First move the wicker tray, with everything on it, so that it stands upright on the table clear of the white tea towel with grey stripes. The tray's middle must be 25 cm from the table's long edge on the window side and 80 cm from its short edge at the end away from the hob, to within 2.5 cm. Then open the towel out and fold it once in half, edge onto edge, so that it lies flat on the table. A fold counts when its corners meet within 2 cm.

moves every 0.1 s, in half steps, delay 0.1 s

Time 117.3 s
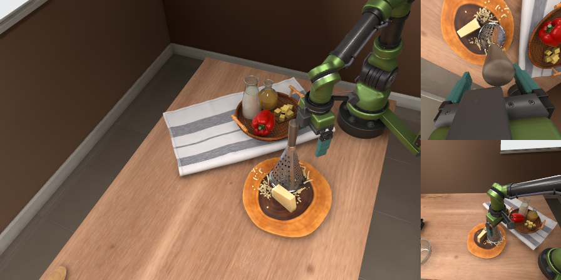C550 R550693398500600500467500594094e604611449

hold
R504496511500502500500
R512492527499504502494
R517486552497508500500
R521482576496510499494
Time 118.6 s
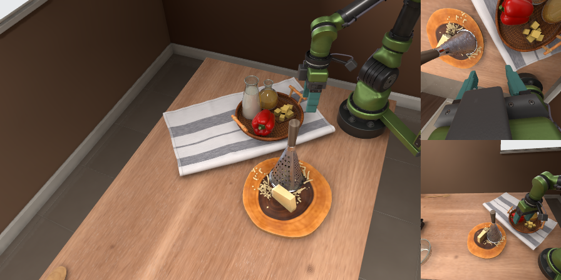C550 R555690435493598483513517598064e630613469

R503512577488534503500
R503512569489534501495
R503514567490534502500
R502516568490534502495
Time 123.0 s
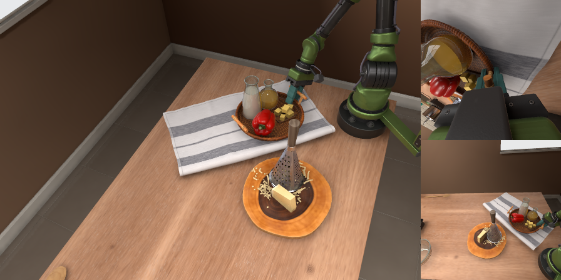C550 R553738482471591470578540547015e612620496

R496458499e553498491
R497454503e547498489
R497460503e537498492
R497476500e526504503
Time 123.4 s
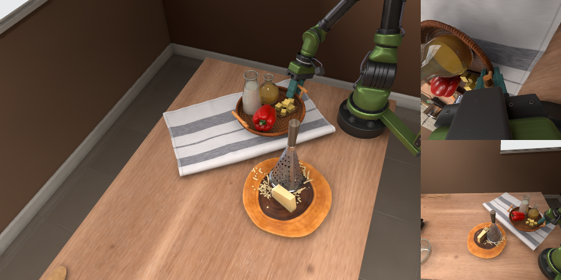C550 R553730482472591470578540548015e618618490

Re517508514
hold
hold
hold
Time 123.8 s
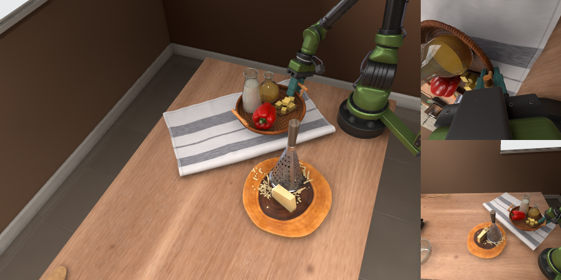C550 R553729482472591470578540548015e619617488

hold
R494492501e516510518
R495482503496500512500e516502503
R495470503498502512500e516494480
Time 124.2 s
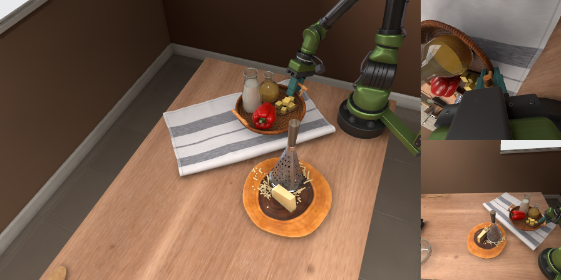C550 R553728482471591470578540548015e618616487

R493462502498504512500e513486459
R491462498500504510500e498482445
R489466491500504510500e486484438
R486474486495504509500e472486439
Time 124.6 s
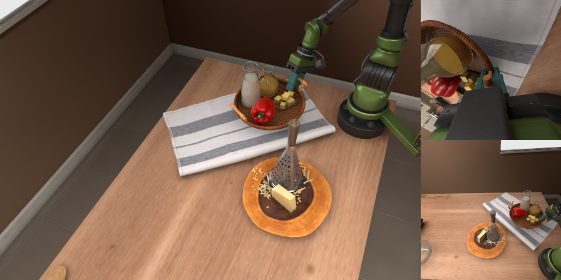C550 R552721482470592473579540547015e615612471

R483484483e463492450
R483490483492504509500
R486496486
R487494487492502509500
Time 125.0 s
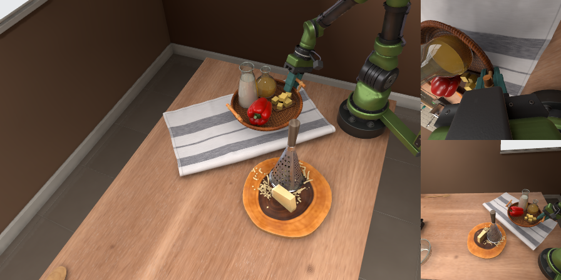C550 R549721479470591472580540545015e606611461

R492494494
R494492498492502514500
R497492500492500517500
R499490502495500516500
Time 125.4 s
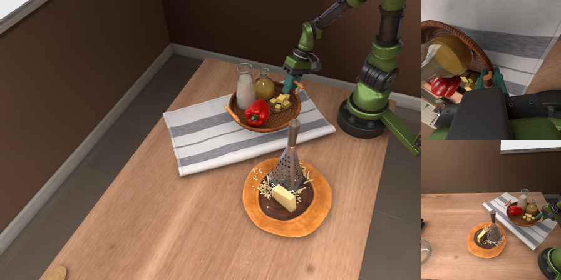C550 R548721478468590470580543543015e602611458

hold
R494490498496500512500
R485492493
R472494490496496512500
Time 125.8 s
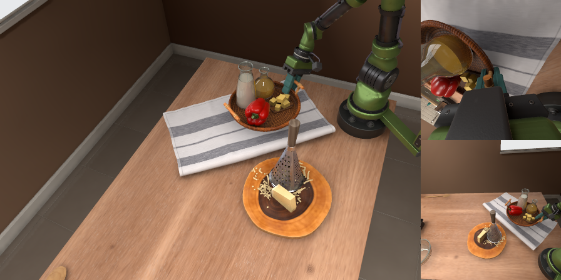C550 R547722477467589470579544543015e601611457

R457496483496492512500
R445496479496492512500
R430496475494490511500
R418498471494488511500
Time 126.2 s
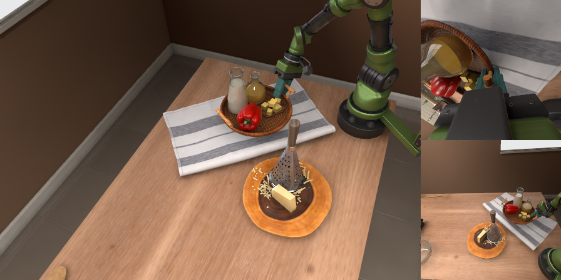C550 R536723473469589468576544548015e586615449

R414500467496488512500
R412500466496488512500
R411498464494488511500
R412498463494488511500
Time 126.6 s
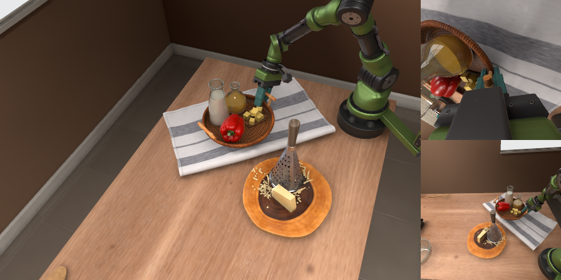C550 R517726466472590466571543555015e573623443

R413496458494488513500
R417496454494486513500
R420496446493486512500
R424496442492488509500
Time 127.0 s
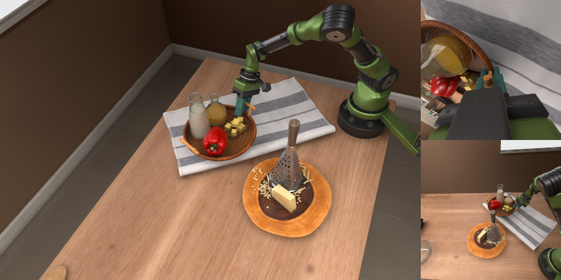C550 R500728456475590463565543562015e564631438

R426496436491492511500
R430494431493496512500
R435494427493498512500e479536468
R438492424e479538468
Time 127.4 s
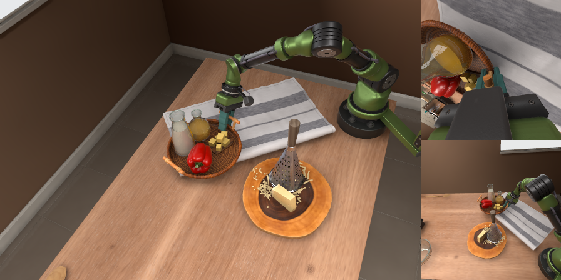C550 R486729442477590462563543565015e558639431

R444492422e485532478
R447490419493500512500e488526483
R449490416493498512500e487528484
R452490413e487530484
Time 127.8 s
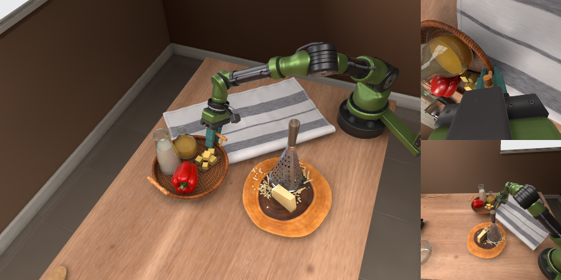C550 R475731424478590462562543566015e555647424

R455490413e487532484
R454488414e486536489
R452486416492498514500e482540493
R454486414e480544497
